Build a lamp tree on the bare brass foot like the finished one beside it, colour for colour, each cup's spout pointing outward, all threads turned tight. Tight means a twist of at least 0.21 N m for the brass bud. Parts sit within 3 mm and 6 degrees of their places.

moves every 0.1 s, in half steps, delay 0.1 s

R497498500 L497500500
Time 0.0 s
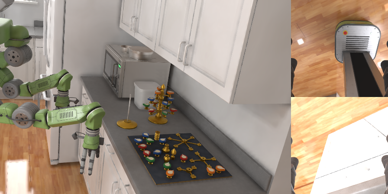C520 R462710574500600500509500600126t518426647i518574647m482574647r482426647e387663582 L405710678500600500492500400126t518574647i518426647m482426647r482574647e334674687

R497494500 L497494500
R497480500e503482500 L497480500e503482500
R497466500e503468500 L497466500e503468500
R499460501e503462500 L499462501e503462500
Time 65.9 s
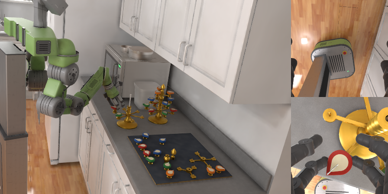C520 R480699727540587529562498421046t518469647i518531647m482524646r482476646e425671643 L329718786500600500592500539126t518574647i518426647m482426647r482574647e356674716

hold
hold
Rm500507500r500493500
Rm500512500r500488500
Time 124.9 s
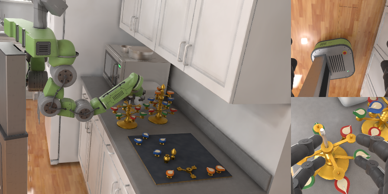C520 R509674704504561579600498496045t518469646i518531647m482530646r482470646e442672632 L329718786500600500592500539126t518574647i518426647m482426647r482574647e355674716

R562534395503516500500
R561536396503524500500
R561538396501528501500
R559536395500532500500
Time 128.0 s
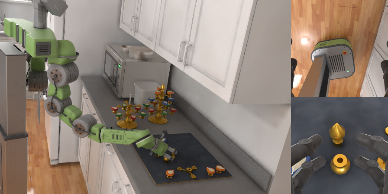C520 R556713619559556558570500429045t518469646i518531647m482531646r482470646e447683611 L329717786500600500592500539126t518574647i518426647m482426647r482574647e355674716

R499506499
hold
hold
Rm500491502r500509502
Rm500482495r500518495
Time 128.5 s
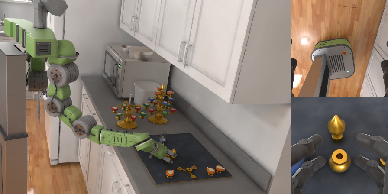C520 R556714619559556558570500429045t518469646i518531647m482529647r482471647e447683611 L329717786500600500592500539126t518574647i518426647m482426647r482574647e355674716

Rm500482495r500518495
Rm500482494r500517494
Rm500483494r500517494e504506499
hold
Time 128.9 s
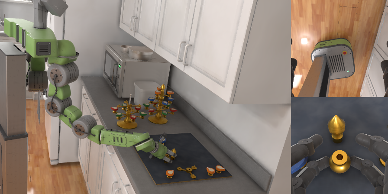C520 R556715619559556558570500429045t518469646i518531647m482521646r482479645e447683611 L329717786500600500592500539126t518574647i518426647m482426647r482574647e355674716

hold
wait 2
R499486499
R497474500
R497462500
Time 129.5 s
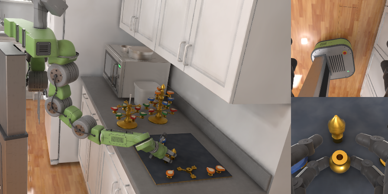C520 R556713619559556558570500429045t518469646i518531647m482521646r482479645e447683611 L329717786500600500592500539126t518574647i518426647m482426647r482574647e355674716

R497460500
R497470500
hold
hold
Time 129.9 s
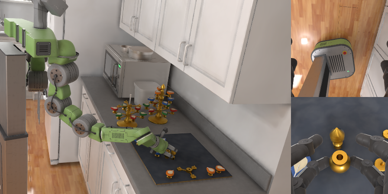C520 R556707619559556558570500429045t518469646i518531647m482521646r482479645e448681611 L329717786500600500592500539126t518574647i518426647m482426647r482574647e355674716

R499498499
R497494500
R496476507500498500500
R491456520
R483440542500496500500
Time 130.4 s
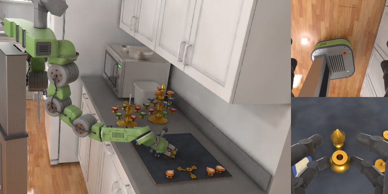C520 R556705620559556558570500429045t518469646i518531647m482521646r482479645e448681611 L329717786500600500592500539126t518574647i518426647m482426647r482574647e355674716

R472434563500492500500
R468432582500490500500
R465436593500490500500
R462440599501488499500
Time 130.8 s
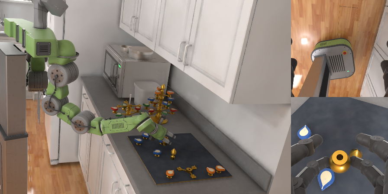C520 R551693632556556561573500432045t518469646i518531647m482521646r482479645e445678615 L329717786500600500592500539126t518574647i518426647m482426647r482574647e356674716

R459444599501488499500
R459446599500488500500
R459446599500488500500
R457446599501490501500
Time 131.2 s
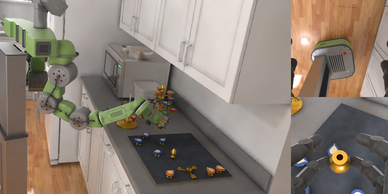C520 R542680656551556565579499438045t518469646i518531647m482521646r482479645e440676622 L329717786500600500592500539126t518574647i518426647m482426647r482574647e356674716

R457448599501490501500
R454448596500492500500
R451446596501492499500
R449446594501490499500
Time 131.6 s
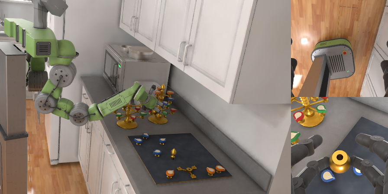C520 R533669677547556568582499443045t518469646i518531647m482521646r482479645e438673627 L329718786500600500592500539126t518574647i518426647m482426647r482574647e356674716

R450446591500484500500
R448448593500478500500
R448456593501474501500
R438470591
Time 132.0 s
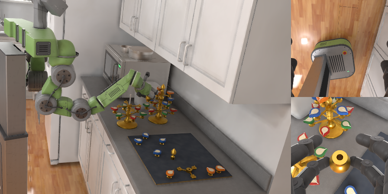C520 R523659697539556573589499454045t518469646i518531647m482521646r482479645e440668632 L329718786500600500592500539126t518574647i518426647m482426647r482574647e355674716

R428482590500502500500
R426492587500524500500
R433496577501538499500
R451512553501534499500
